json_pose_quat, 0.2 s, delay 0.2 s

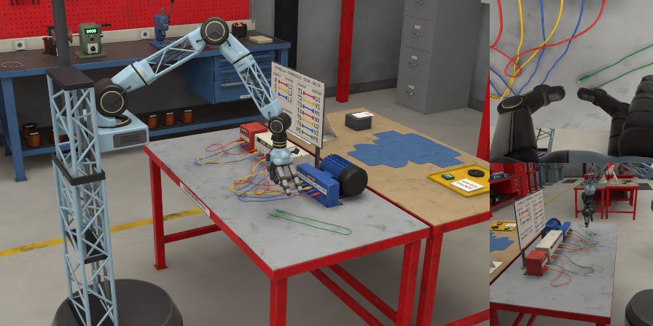R 686 -309 111, 0 -2 -100, -1 -100 2, 20, tips 0 -23 158, 30 123 158, 0 20 160, -30 125 157. Camera -655 -2411 1222, 45 81 -38, 87 -49 0
{"arm": {"position": [0.686, -0.309, 0.111], "rotation": [0.009, 1.000, -0.005, 0.002], "gripper": 0.020, "thumb": [0.000, -0.023, 0.158], "index": [0.030, 0.123, 0.158], "middle": [0.000, 0.020, 0.160], "ring": [-0.030, 0.125, 0.157]}}

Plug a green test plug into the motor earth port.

{"arm": {"position": [0.678, -0.348, 0.093], "rotation": [0.017, 0.942, -0.334, -0.003], "gripper": 0.019, "index": [0.030, 0.126, 0.156]}}
